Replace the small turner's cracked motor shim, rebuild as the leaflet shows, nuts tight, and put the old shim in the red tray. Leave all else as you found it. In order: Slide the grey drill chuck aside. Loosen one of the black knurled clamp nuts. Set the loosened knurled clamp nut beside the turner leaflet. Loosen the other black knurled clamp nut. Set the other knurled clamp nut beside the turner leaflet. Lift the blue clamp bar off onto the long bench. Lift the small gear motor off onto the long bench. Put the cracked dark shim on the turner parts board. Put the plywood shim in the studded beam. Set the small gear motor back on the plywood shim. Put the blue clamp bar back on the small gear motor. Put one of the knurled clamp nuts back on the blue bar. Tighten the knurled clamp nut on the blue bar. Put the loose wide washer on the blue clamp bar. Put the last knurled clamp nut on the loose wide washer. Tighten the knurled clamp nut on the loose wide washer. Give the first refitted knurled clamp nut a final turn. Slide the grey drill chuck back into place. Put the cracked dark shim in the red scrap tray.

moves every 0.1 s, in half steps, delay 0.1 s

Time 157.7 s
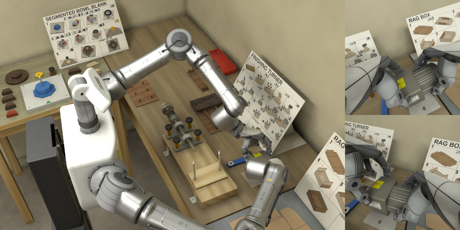C542 R563841543484591539592500539068t512509634i525592635m506593635r489592631e515797431 L556835559513594468408500461074t511493634i525403635m506403635r489453560e481742627

R494398501t504548488 L494398501t504451489e477450503
R494398501t504548488 L493396500t504451489e475456506
R480402502t504548488 L480402502t504451489e473458509
R458410503t504548488 L458412503t504451489e466456514
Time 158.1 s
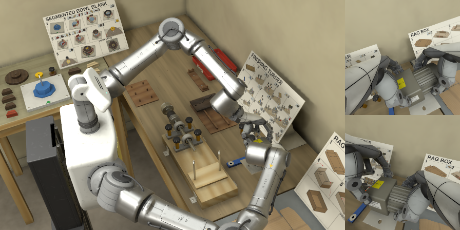C542 R562822543484591539592499539068t512509634i525593635m506593635r489592631e517787431 L555816559513594469408500461074t511493634i525403635m506403635r489453560e475730629

R435428502t504548488 L434430504t504451489e462460519
R416452503t504548488 L415452504t504451489e461466521
R408470505t504548488 L406470504t504451489e464472520
R406480504t504548488 L404482504t504451489e465476519
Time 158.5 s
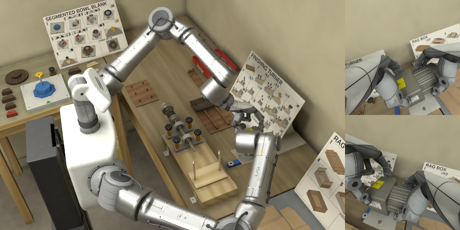C542 R546810543484591539592499539068t512509634i525593635m506593635r489592631e516781429 L539804560514594468408500461074t511493634i525403635m506403635r489453560e466722633

R405484503t504548488 L404486504t504451489e465478519
R404484504t504548488 L404486504t504451489e465480519
R404484504t504548488 L402484503t504451489e466482517
R404484504t504548488 L402484503t504451489e466480514
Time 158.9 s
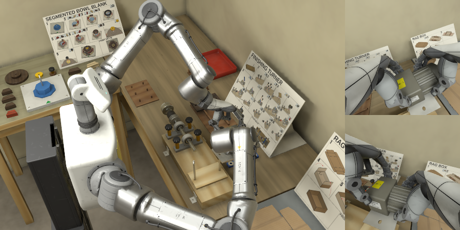C542 R527808544484591540592499539068t512509634i525592635m506593635r489592631e516779429 L520802560514594468408500461074t511493634i525403635m506403635r489453560e458716638

R409488503t504548488 L408490505t504451489e470486510
R416494503t504548488 L415496504t504451489e477490507
R438508502t504548488 L437508504t504451489e492498502
R464524501t504548488 L461522502t504451489e510510495
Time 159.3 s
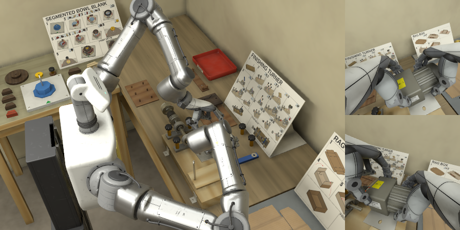C542 R512808545484591539592499539068t512509634i525593635m506593635r489592631e518777432 L505802561514594468408500461074t511493634i525403635m506403635r489453560e453713640

R486532501t504548488 L484534500t504451489e524520491
R494534499t504548488 L494534499t504451489e526522492
R497522498t504548488 L496522500t504451489e518518494
Rt504548488 L493506500t504451489e509508496
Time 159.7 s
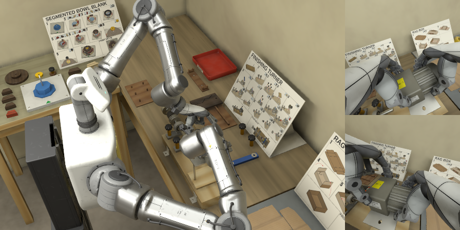C542 R509816545484591539592500539068t512509634i525593635m506593635r489592631e518782432 L503810561513594468408499461074t511493634i524403635m506403635r489453560e458717638

R494494499t504548488m500484498 Lt504451489e503504499
Rt504548488 Lt503451489m500524496
Rt504548488 Lt503451489
Rt504548488m500484497 L497494501t503451489
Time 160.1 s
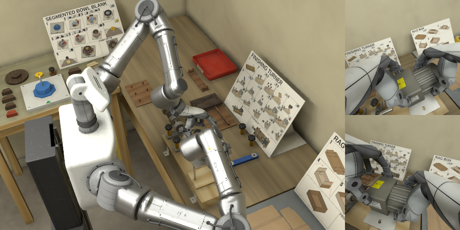C542 R509817545485591540592499539068t512509634i526593635m506593636r489592631e518782432 L502811561514594469408500461074t511493634i525403635m506403635r489453560e459717638

R497490501t504548488 L497490501t503451489
R497488501501498503500t504548488 L497488501502500501500t503451489
Rt504548488 L496488500504500500500t503451489
R495492497503500502500t504548488 L495488497506500499500t503451489
R496492495508500502500t504548488 L494486494507500500500t503451488
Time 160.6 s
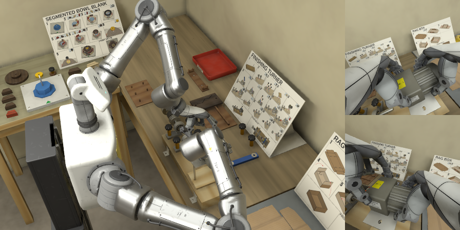C542 R509816545484590540592499539068t512509634i525593635m506593636r489592631e517783431 L502810561513595470408500461074t511493634i525403635m506403635r489453560e459716637

R496494495509500501500t504548488 L494486494509500501500t503451488
R496494495509500501500t504548488 L497486493512500500500t503451488
R498494496508500502500t504548488 L496488495510500499500t503451488
R498496496508498502500t504548488 L496488495510500499500t503451488
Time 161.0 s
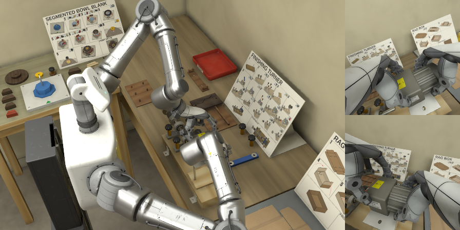C542 R509817545483587546592497539068t512509634i525593635m506593636r489592631e515785427 L502809560512596477408502460074t511493634i525403635m506403635r489453560e460713632

R497496498506498501500t504548488 L495490497507502500500t503451488
R496494500506500501500t504548488 L495490497506502499500t503452488i499525498
R496492500t504548488 L496490500504500498500t503452488
Rt504548488 L496490500503500499500t503452488
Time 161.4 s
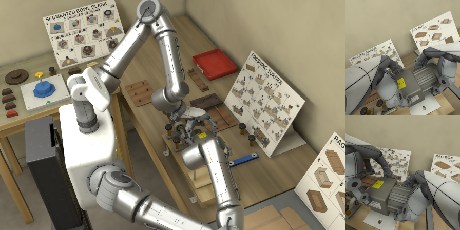C542 R509817545482584551592496539068t512509634i525592635m506593636r489592631e513787425 L502809560512597481408504461074t512493634i525403635m506403635r489453560e461712629

Rt504548488 Lt503452488
Rt504548488 Lt503452488
Rt504548488 Lt503452488
R496494500t504548488 L494494501t503452488
R496498500501500498500t504548488 L493496500t503452488
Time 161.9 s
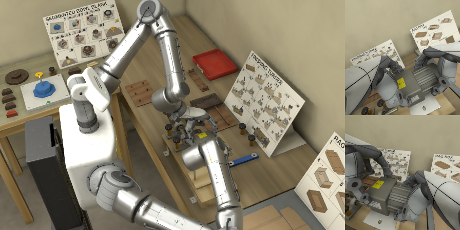C542 R509817545482584551592496539068t512509634i525593635m506593636r489592631e513787425 L502809560511598482408503461074t512493634i525403635m506403635r489453560e462712629

R496502500t504548488 L494500499502502497500t503452488
R496502500501500498500t504548488 L494500499t503452488e506502487
R496502500503500499500t504548488 L496500500504500498500t503452488e506502487
R496502500t504548488 L494500499504500498500t503452489e506504490
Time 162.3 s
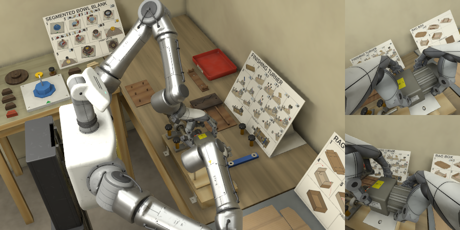C542 R509819545483584552592494539068t512509634i525592635m506593636r489592631e513790424 L502811560512598483408505461074t512493634i525403635m506403635r489453560e463712627

R496500500t504548488 L494500499t503452489e505508491
R496496500t504548488 Lt503452488e501502498
Rt504548488 L494492501t503452488
Rt504548488 Lt503452488
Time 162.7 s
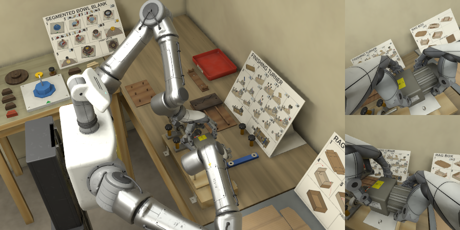C542 R509821545483583553592494539068t512509634i525592635m506593636r489592631e512791423 L502812560513598484408506461074t512493634i525403635m506403635r489453560e464713626

Rt504548488 Lt503452488
R496500500t504548488 L494500501t503452489
R496514500t504548488 L496514500t503452489
R496528500500500500500t504548488 L496526500t503452488
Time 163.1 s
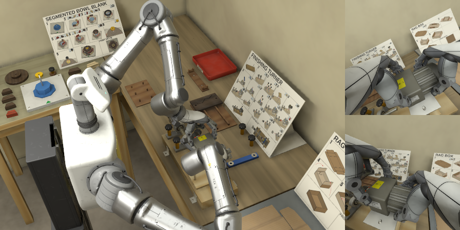C542 R509822545483583553592494539068t512509634i525593635m506593636r489592631e512792423 L502814560513598484408506461074t512493634i525403635m506403635r489453560e466714626

R496534500t504548488 L496532500t503452488
R496534500t504548488 L496534500t503452488e527528486
R496534500t504548488 L496534500t503452488e527530486
R496534500t504548488 L494534501t503452488e526532488
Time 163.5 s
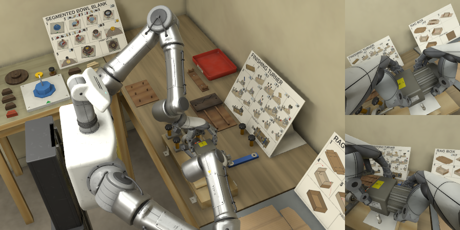C542 R509833545483583553592493539068t512509634i525593635m506593636r489592631e510798422 L502824560513598484408506461074t512493634i525403635m506403635r489453560e472720623

R496534500t504548488 L494534501t503452488m500524495e525534490
R496534500t504548488r500493500 L494534501t503452488e522534490
R496534500t504548488 L496532500t503452488e522536490
R496530500t504548488 L496528500t503452489e520532491
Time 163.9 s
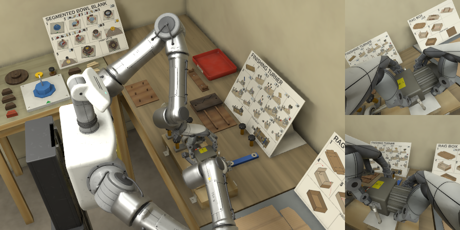C542 R509841545484583553592493539068t512509634i525592635m506593636r489592632e507804422 L502833560513598484408506461074t512493634i525403635m506403635r489453560e477727621

R496522500t504548488 L494522501t503452489e514526492
R496516500t504548488r500493499 L494516501t503452488e510522495
R496512500t504548488 L494512501t503452488e508518495
R496506500t504548488 L494506501t503452488e505514496
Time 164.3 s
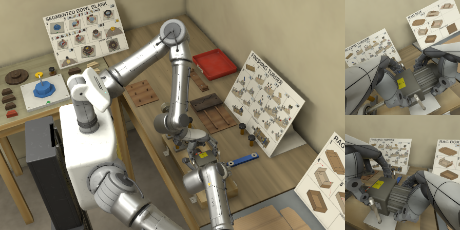C542 R509846545484583553592493539068t512509634i525593635m506593636r488591631e506808421 L502838560513598484408506461074t512493634i525403635m506403635r489453560e481732620

R496500500t504548488 Lt503452488e501506498
Rt504548488 Lt503452489
Rt504548488 Lt503452489
Rt504548488 Lt503452489
R497490498t504548488 L496492500500500500500t503452489
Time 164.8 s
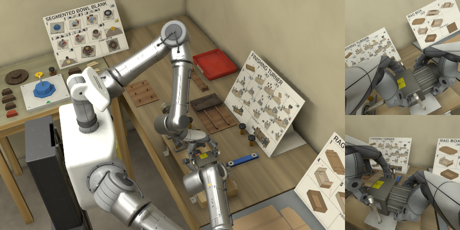C542 R509846545483583553592494539068t512509634i525593635m506593636r488592631e506808421 L502838560513598484408505461073t512492634i525403635m506403635r489453560e481733620

Rt504548488 Lt503452489
Rt503548488 Lt503452489
Rt503548488 Lt503452489
Rt503548488 L496490500500500500500t503452489
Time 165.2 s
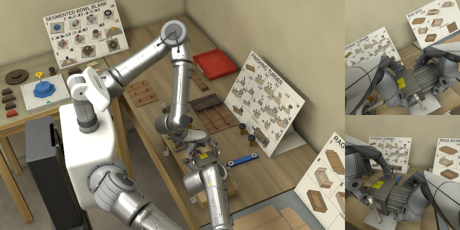C542 R509846545483583553592494539068t512509634i525593636m506593636r488592631e506808421 L502838560512598483408505461074t512493634i525403635m507403635r489453560e481733620

Rt503548488 Lt503452489
Rt503548488 Lt503452489
Rt503548488 Lt503452488
R496498500t502535494i498481498m500488498r500495500 L496498500t502465495i499518500m500517498
R494500501t500510500i500495500m500497500r500499500 L494500499502502497500t500490500i500505500m500505500
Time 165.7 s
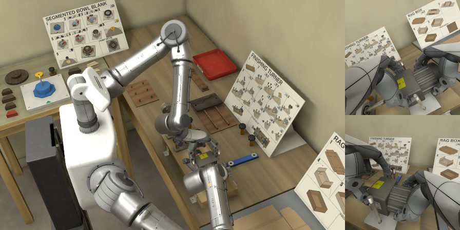C542 R509847545483583553592494539068t512509634i525593635m506593636r488592631e506808421 L502839560512598483408504460074t512493634i525403635m507403635r489453560e481733620

R494502501t500499500i500501500m500501500r500501500 Lt500501500i500499500m500499500
L494498499502502497500
Rr500501500 Lt500501500
Rt500499500i501500500m500501500r500501500 L496500500t500501500i500501500m500501500
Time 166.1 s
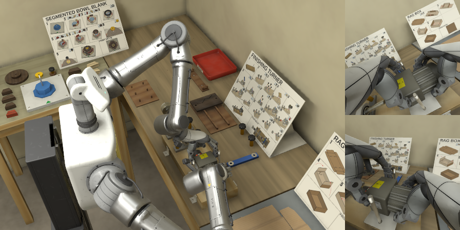C542 R509847545483583553592494539073t511507634i525595635m506595636r488594631e506808421 L502838560514598484408507462079t511495634i525400635m506400636r489453560e481733619

Rt500497500i500502500m500503500r500503500 Lt500503500i500498500m500498500
Rt499494499i500507500m501507500r500506500 Lt499505499i500494500m500494499r500502504
R497494501t499493500i499511500m501509500r500509500 L494494501t499508499i500492500m501490499r500501505
R497476501t499493500i500511500m500509500r501510500 L496476502t499506500i500493500r500501506
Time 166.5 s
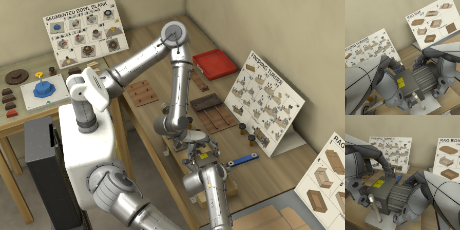C542 R509846545483583553592494539089t510500634i525606635m507604636r488602631e506808421 L502838559514598484408507462093t510501633i525392635m507392635r489454564e481733619

R499454502t499496500i500505500m500505500r501506500 L497456501i500498500m500497500r500501506
R497432501t500499500i500499500m500501500r500501500 L497432501t500500501m500501501
R497422501t500501500i500497500m500498499 L497422501i501501500m500503500r500502504
R497432501i500497500 L497432501t500498500m500503500r500501502e456446518
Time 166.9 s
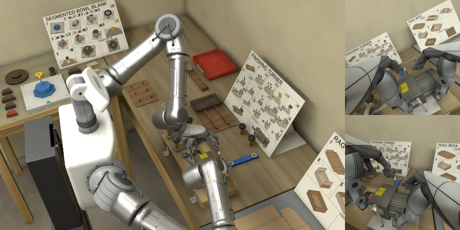C542 R509835545483583553592493539093t510498634i525606636m506606636r488605631e509801422 L502826560514598484408507462095t510503634i525391635m507392635r489456570e474723622

R498452503i500498500m500498500r500499500 L497452501t500499500i500501500m500503500e467462512
R499474502i500498500 L499474502i500502500m500503500
Li500502500
Li500502500m500502500
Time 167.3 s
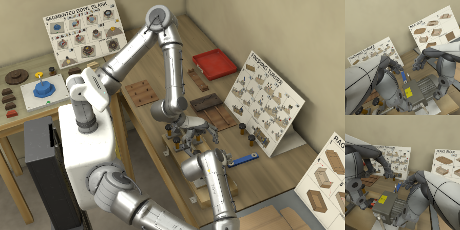C542 R509828545483583553592494539090t510498634i525604636m506604635r488604631e511796423 L502820560514598484408507462091t510502634i526394635m507395635r489457571e470718624

Li500502500
R497496501 L499498502500498500500t500498500i500503500m500502500
R498488496498498499500 L507498507499492502500t500496500m500502500
R500478493497496498500 L519498514499484502500t500486501i500506501m500507500r500500498
R502474492494496499500 L533500523500474504500t500498500i500503500m500503500r500500501
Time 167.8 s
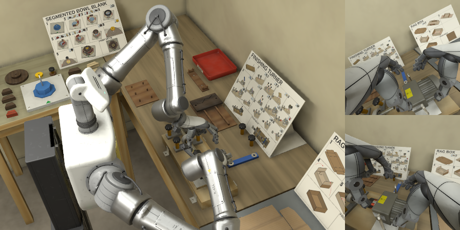C542 R509826544483584552591494540089t510498634i525604636m506604635r488604631e511794422 L504820561514598485410506456081t511496634i525398636m507399635r489456570e470718624

R504472490494496499500 L542500528500468507500t500498500i500505500m500505500r500500501
R505466484492494498500 L548498529500466507500t500499499m500505500
R505460477491494499500 L549496530501464506500i500505500m500505500
R506454475489494498500 L549498530501462506500t501497500i500505500m500505500
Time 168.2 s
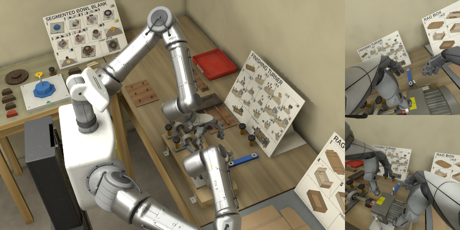C542 R510821541483586547590494543089t510498634i525604636m506604635r488604631e511786420 L513820566512599488421502438073t511493634i525403635m507405635r489456571e472720624

R507458474489492498500 L549498530500462507500t501495500i500506500m500505500e515512491
R511468467489492498500 L550498533500464507500i500505500m500505500
R513478459488492500500 L551498531501464506500t501494500i500506500m500505500
R514482455488490500500 L548500532501464506500i500505500m500505500
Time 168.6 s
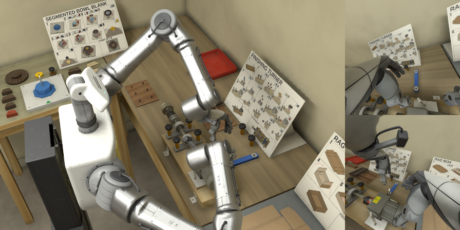C542 R512814534481590540588497548089t510498634i525604636m506604635r488604631e507777414 L524820573509599491441498419061t512488634i525410635m507411635r489456571e475723622

R514484455488490500500 L548502529500464507500t501495500i500506500m500506500
R513490452488492500500 L542510528500464507500t501493500i500505500m500505500
R515496453488492500500 L536516525501464506500t501496500i500505500m500505500
R515498453490492501500 L530526521502464504500t501497500i500505500m500505500
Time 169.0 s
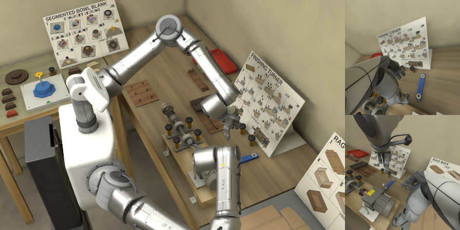C542 R516811523479593531584501554089t510498634i525604636m506604635r488604631e501772406 L534822578506600494464496407047t513481634i525417636m507418635r489456571e480729619

R516498451490492501500 L526534516502462504500t500497500i500504500
R514498450491492499500 L518546513503462502500t501497500
R513498452489492498500 L513552510505464503500t500495500i500503500m500502500
R513498452488492500500 L509556508505464503500t501485497i499508498m500508498r500500497
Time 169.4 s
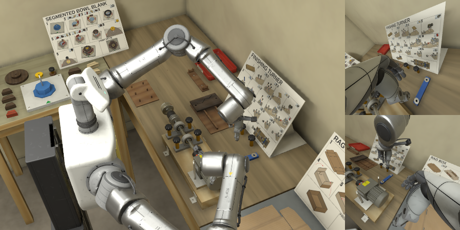C542 R519811512478595523581505558089t510498634i525604636m506604635r488604631e493769400 L539830581504600497491497400039t514478634i525422636m507422635r489456571e486739613

R515498453488494500500 L509558508503462502500t500501500i500501500m500501500r501500500
R514498455490494501500 L509558508503462502500t499504501i501497501m500497501r500500501
R513498456490494501500 L509558508502464504500m500495501
R513498456491492499500 L509556508502466504500i500498500
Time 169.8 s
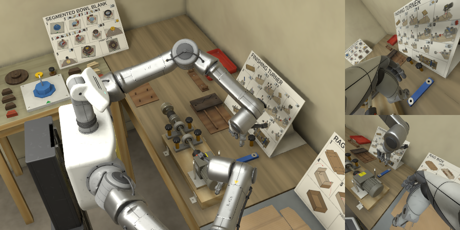C542 R523811500476596514578510562089t510498634i525604636m506604635r488604631e488766396 L542844583501600501522501402037t514476634i526423636m507423635r489456571e492752608

R511498460491492499500 L507554507503468502500
R508498467493496500500 L504548505502478501500
R506498478496496500500 L502544504500488500500
R503498483496496500500 L498542503
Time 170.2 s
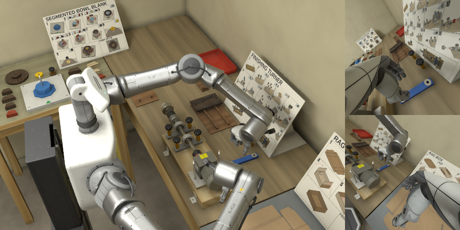C542 R525812493476597508575513565089t510498634i525604636m506604635r488604631e484765393 L543855584498600502538503408039t514477634i525422635m507422635r489456572e494763604

R502498485496498500500 L497536501501498498500
R501498491 L497520501
hold
hold
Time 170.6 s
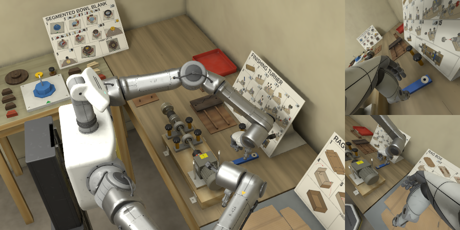C542 R526812491476597506574514565089t510498634i525604636m506604635r488604631e483764392 L543860584499600503539503408039t514477634i525422635m507422635r489456572e495767603

hold
L498512503500504500500
L501526503500508500500
L499534502
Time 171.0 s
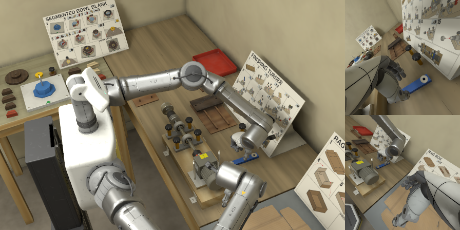C542 R526812491476597506574514565089t510498634i525604636m506604635r488604631e483764392 L544863584499600503536503407039t514477634i525422635m507422635r489456572e495769602

L499532502
L496528502498502499500
L496524502
L496514502
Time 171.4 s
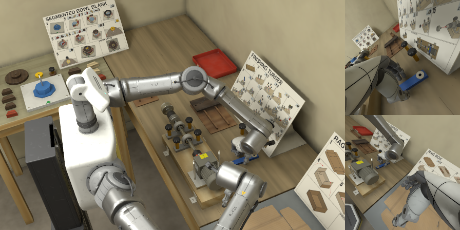C542 R526812491476597506574514565089t510498634i525604636m506604635r488604631e483764392 L544869584499600502535502406038t514477634i525422635m507422635r489456572e495773602

hold
hold
Lt500497500i500502500m500501500
Lt501494500i500505500m500505500
L497502501i500505500
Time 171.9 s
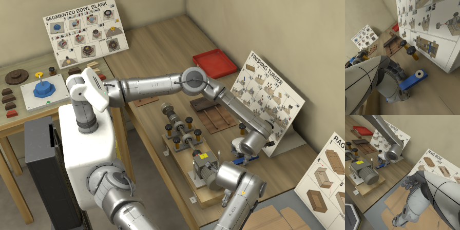C542 R526812491476597506574514565089t510498634i525604636m506604635r488604631e483764393 L544869584499600502535502406037t514476634i525423635m507423635r489456572e495773602

Lt501494500i500505500m500505500
Lt501494500i500505500m500505500
Lt501494500i500505500m500505500
Lt501493499i500505500m500505500
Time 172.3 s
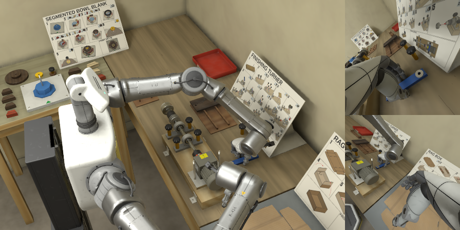C542 R526812491476597506574514565089t510498634i525604636m506604635r488604631e483764393 L544869584499600502535502406027t515473635i525430636m507430635r489456572e495773602

Lt501492499i500506500m500505500
Lt501492499i500506500m500505500
Lt501493498i500502499m500501499
Lt502485496i499505498m500504498r500500497
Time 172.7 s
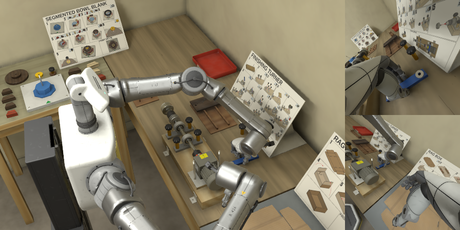C542 R526812491476597506574514565089t510498634i525604636m506604635r488604631e483764393 L544869584499600502535502406021t515471635i526434636m507434636r489456572e495773602

L497502501502500501500t502478493i498508496m500507496
Lt502477493i498510496m499508496r500500497
Lt502478493m499509496r500500497
Lt502478494r500500497
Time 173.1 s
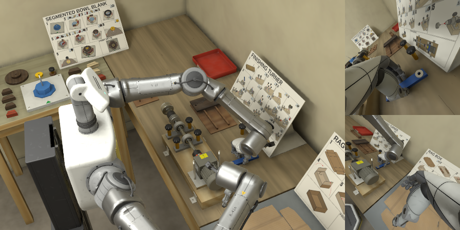C542 R526812491476597506574514565089t510498634i525604636m506604635r488604631e483764393 L544869584499600502535502406019t515469634i525434635m506434635r489456568e495774601

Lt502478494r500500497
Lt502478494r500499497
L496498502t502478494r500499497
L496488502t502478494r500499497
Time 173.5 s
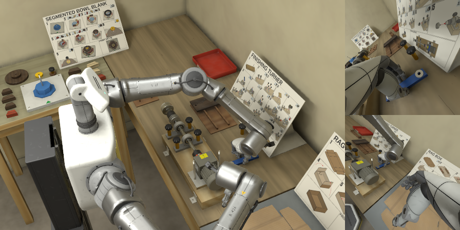C542 R526812491476597506574514565089t510498634i525604636m506604635r488604631e483764393 L544869584499600502535502406019t515469635i525434635m506434635r489455564e495773601

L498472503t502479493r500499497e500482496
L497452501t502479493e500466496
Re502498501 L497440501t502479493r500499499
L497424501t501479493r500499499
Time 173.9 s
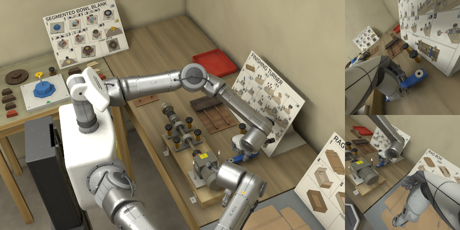C542 R526812491476597506574514565089t510498634i525604636m506604635r488604631e483764393 L544859584499600502535503406019t515469634i525434635m506434635r489454561e495766602

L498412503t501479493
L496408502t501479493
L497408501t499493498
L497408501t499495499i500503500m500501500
